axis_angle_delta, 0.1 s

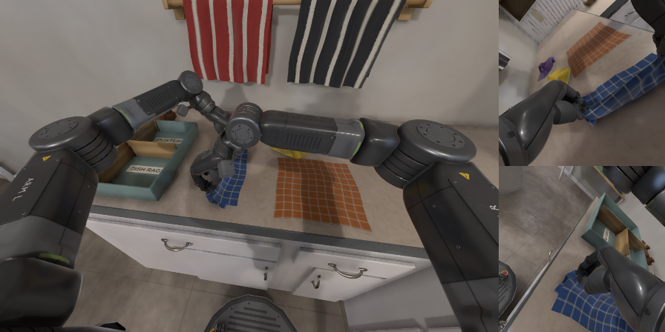R 368 159 62, 0 -3 -100, 0 100 -3, 0, tips 14 47 121, 21 57 125, 4 54 124, -10 43 56, -22 42 51. L 571 158 63, 0 -3 -100, 0 100 -3, 0, tips 15 -69 111, 21 -45 121, 5 -39 117, -10 -43 56, -22 -42 51. Base. Head 8 42. Camera 93 12 430, 71 10 -69, 14 -99 0

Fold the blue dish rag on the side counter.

right position: -0.1 1.4 -0.7; rotation: -1.00 -0.04 0.09 5.6; thumb: 0.6 3.1 -2.1; index: -0.1 -2.0 -0.9; middle: 0.1 -1.6 -0.9; ring: 0.0 0.0 0.0; little: 0.0 0.0 0.1
left position: 0.0 1.5 -0.8; rotation: -1.00 0.05 0.00 5.6; thumb: 0.5 -0.8 -0.6; index: -0.2 1.0 -0.6; middle: 0.0 0.4 -0.2; ring: 0.0 0.0 0.0; little: 0.1 0.1 0.1
